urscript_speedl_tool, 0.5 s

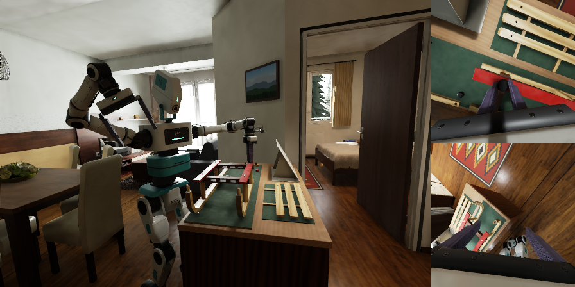R -303 58 758, 40 91 10, -89 42 -19, 128. L 218 305 1295, 0 100 0, 22 0 -98, 30. Base. Camera 504, -1 14 99, 100 5 0

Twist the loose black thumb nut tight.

speedl(in_tool([0.000, 0.000, 0.000, 0.00, 0.00, 0.00]), a=5) # right
rq_move(0) # right
speedl(in_tool([0.000, 0.001, 0.000, 0.00, 0.00, 1.99]), a=5) # left
rq_move(254) # left
set_base([0.000, 0.000, 0.000])
